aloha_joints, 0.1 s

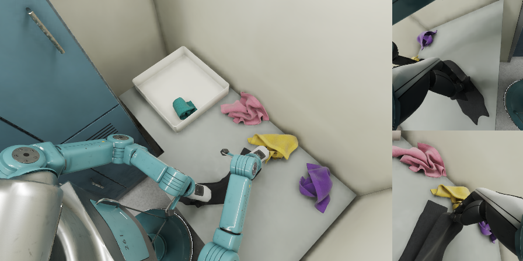R joints 51 4 -37 69 7 -74 37, 628 -87 883, 1 0 -100, 100 -4 1, 0, tips 12 45 124, 21 44 123, 1 50 126. L joints 44 7 -64 108 28 -95 32, 359 -46 883, -18 17 -97, -72 65 25, 0, tips 16 -45 122, 16 -57 125, 4 -52 122. Torso joints 334. Base. Camera 323 -181 1744, 23 37 -90, 76 -64 -7
[0.773, 0.129, -1.125, 1.887, 0.497, -1.662, 0.557, 0.00, 0.016, -0.045, 0.122, 0.016, -0.057, 0.125, 0.004, -0.052, 0.122, 0.883, 0.067, -0.654, 1.212, 0.119, -1.286, 0.643, 0.00, 0.012, 0.045, 0.124, 0.021, 0.044, 0.123, 0.001, 0.050, 0.126, 0.334, 0.000, 0.000, 0.000]

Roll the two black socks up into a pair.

[0.638, 0.056, -0.993, 1.893, 0.364, -1.729, 0.409, 0.00, 0.018, -0.065, 0.112, 0.019, -0.038, 0.117, 0.004, -0.049, 0.121, 0.884, 0.067, -0.654, 1.214, 0.119, -1.288, 0.643, 0.00, 0.018, 0.071, 0.111, 0.019, 0.029, 0.116, 0.005, 0.039, 0.120, 0.333, 0.000, 0.000, 0.000]
